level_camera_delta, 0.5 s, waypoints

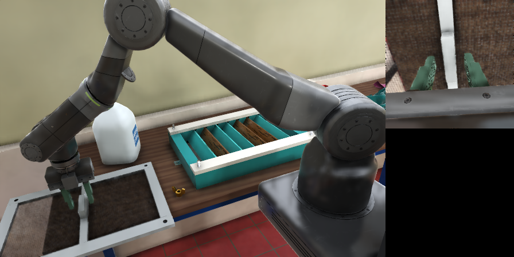R -361 491 578, 0 100 0, 94 0 33, 42. Base. Camera 533, -4 45 89, 100 9 0

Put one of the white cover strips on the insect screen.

R556432519500467500500 B500500500
